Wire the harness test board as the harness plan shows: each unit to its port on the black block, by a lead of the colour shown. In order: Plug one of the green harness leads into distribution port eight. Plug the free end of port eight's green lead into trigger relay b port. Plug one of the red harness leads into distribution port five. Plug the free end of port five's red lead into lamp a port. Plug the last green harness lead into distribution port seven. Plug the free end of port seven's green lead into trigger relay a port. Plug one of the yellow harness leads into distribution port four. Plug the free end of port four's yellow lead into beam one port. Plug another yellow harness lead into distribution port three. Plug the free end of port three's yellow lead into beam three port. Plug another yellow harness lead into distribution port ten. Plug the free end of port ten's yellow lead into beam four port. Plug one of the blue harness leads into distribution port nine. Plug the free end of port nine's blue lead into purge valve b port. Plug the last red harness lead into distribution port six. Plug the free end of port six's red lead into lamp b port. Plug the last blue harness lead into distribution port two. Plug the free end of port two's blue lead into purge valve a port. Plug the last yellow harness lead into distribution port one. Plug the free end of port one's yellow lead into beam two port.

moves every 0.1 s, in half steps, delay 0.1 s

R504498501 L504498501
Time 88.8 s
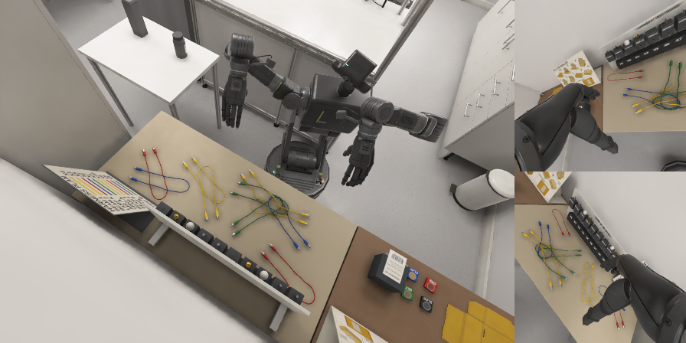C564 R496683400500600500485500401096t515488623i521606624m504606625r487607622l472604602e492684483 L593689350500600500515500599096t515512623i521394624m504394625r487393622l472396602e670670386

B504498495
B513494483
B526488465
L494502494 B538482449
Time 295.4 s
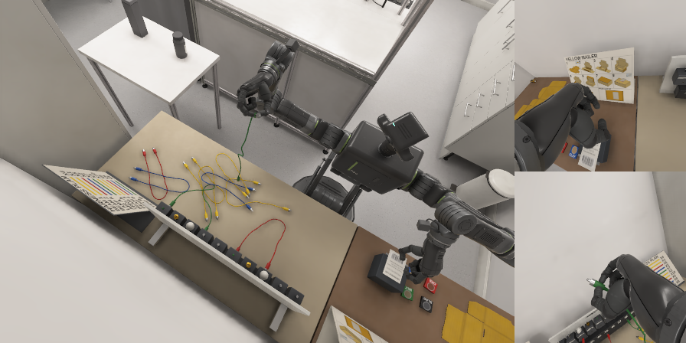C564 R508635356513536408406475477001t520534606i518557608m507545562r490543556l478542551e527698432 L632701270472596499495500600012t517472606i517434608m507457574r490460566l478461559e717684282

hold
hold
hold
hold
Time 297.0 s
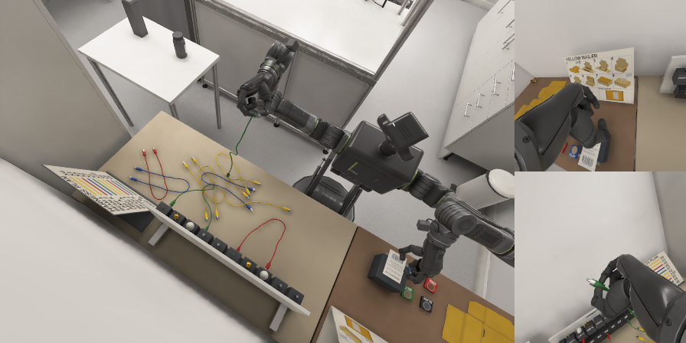C564 R508635356513536408406475477001t520534606i518557608m507545562r490543556l478542551e527698432 L632701270472596499495500600012t517472606i517434608m507457574r490460566l478461559e717684282

hold
hold
hold
hold
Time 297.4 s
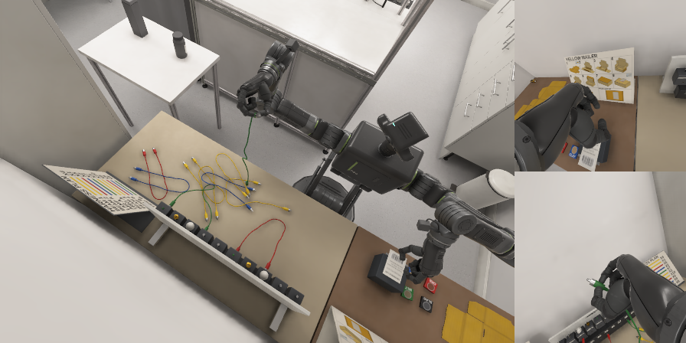C564 R508635356513536408406475477001t520534606i518557608m507545562r490543556l478542551e527698432 L632701270472596499495500600012t517472606i517434608m507457574r490460566l478461559e717684282

hold
hold
Rt500513493i503487491
hold
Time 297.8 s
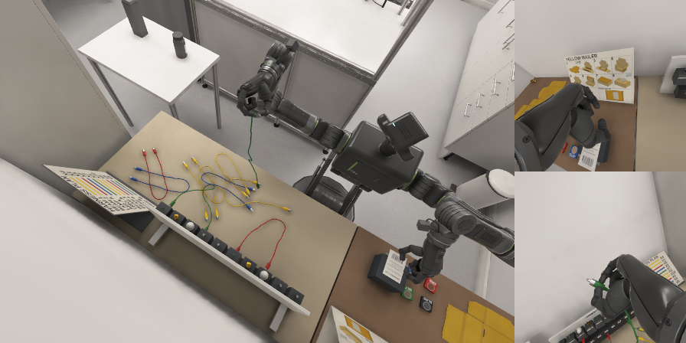C564 R508635356513536408406475477001t520534606i518557608m507545562r490543556l478542551e527698432 L632701270472596499495500600012t517472606i517434608m507457574r490460566l478461559e717684282

hold
hold
hold
hold
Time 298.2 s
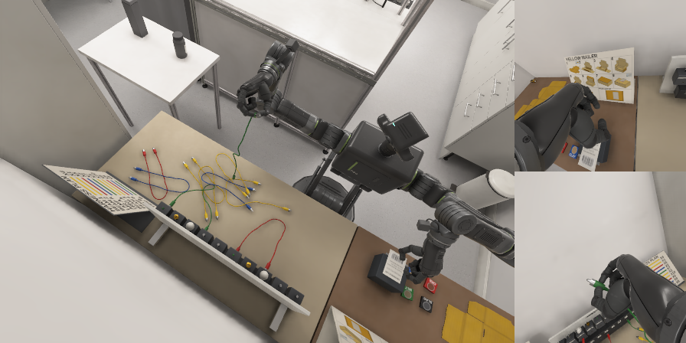C564 R508635356513536408406475477001t519534606i518557608m507545562r490543556l478542551e527698432 L632701270472596499495500600012t517472606i517434608m507457574r490460566l478461559e717684282

hold
hold
hold
hold
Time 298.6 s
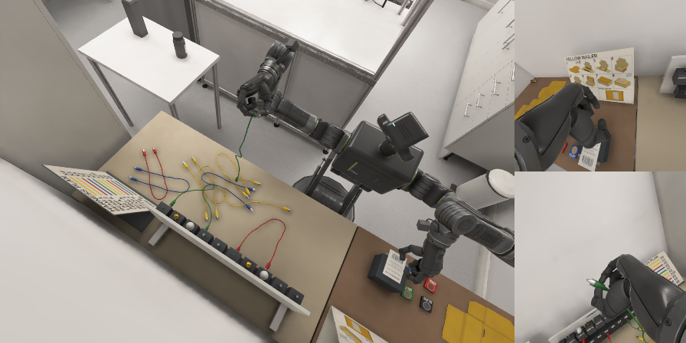C564 R508635356513536408406475477001t519534606i518557608m507545562r490543556l478542551e527698432 L632701270472596499495500600012t517472606i517434608m507457574r490460566l478461559e717684282

hold
hold
hold
hold
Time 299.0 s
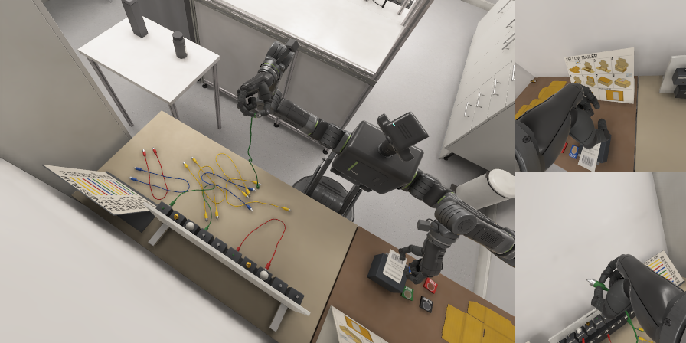C564 R508635356513536408406475477001t519534606i518557608m507545562r490543556l478542551e527698432 L632701270472596499495500600012t517472606i517434608m507457574r490460566l478461559e717684282

hold
hold
hold
hold
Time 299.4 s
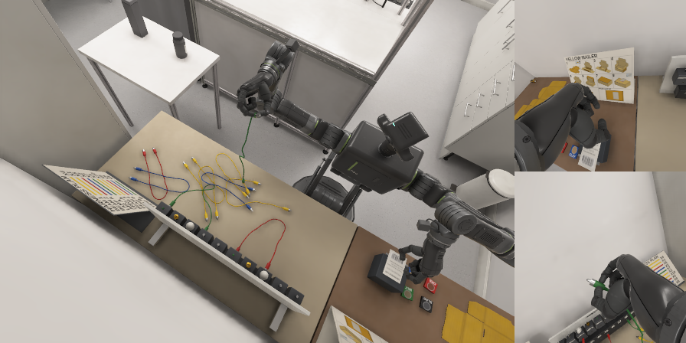C564 R508635356513536408406475477001t519534606i518557608m507545562r490543556l478542551e527698432 L632701270472596499495500600012t517472606i517434608m507457574r490460566l478461559e717684282

hold
hold
Rt499513493
hold
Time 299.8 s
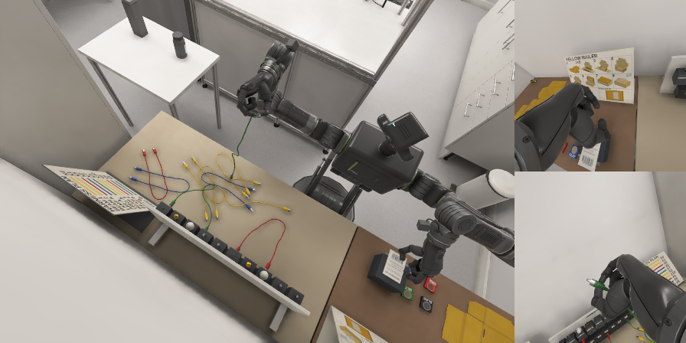C564 R508635356513536408406475477001t519534606i518557608m507545562r490543556l478542551e527698432 L632701270472596499495500600012t517472606i517434608m507457574r490460566l478461559e717684282

hold
hold
hold
hold
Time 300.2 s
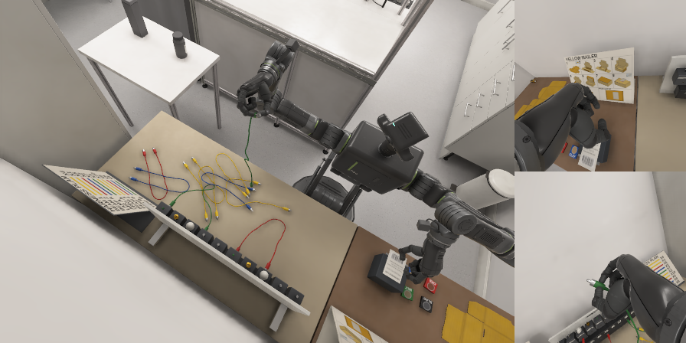C564 R508635356513536408406475477001t518534606i518557608m507545562r490543556l478542551e527698432 L632701270472596499495500600012t517472606i517434608m507457574r490460566l478461559e717684282

hold
hold
hold
hold
